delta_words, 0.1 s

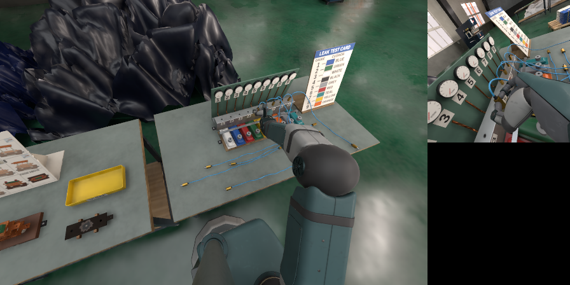R 239 607 566, -51 43 75, 86 27 43, 1, tips 17 38 106, 19 62 107, 7 45 63. Base. Head 70 60. Camera 1565, 0 87 50, 100 0 0

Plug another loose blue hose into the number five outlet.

R right 12 down 1 away 24 tipaway 8 ccw 2 tipright 6 close 1t504519488i503483490m500500499 B500500500
